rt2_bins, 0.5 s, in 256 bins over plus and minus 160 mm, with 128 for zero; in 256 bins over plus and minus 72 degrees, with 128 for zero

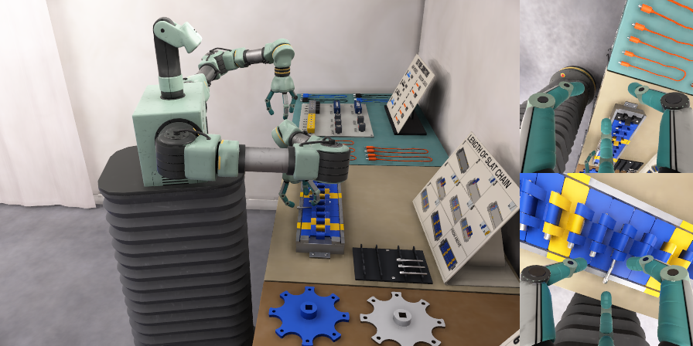R 396 28 67, 22 2 -97, -34 -93 -10, 65, tips 0 -40 143, 35 20 143, -36 20 143. L 388 464 213, 0 0 -100, 83 56 0, 72, tips 0 44 146, 38 -22 147, -38 -22 146. Base. Camera 173 -1205 807, 6 89 -45, 100 -9 -4

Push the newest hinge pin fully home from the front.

0 128 130 126 129 124 125 137 128 129 128 128 128 128 128 128 128 128 128 128 128 128 128 125 128 128 128 128 128 128 128 128 128 128 128 128
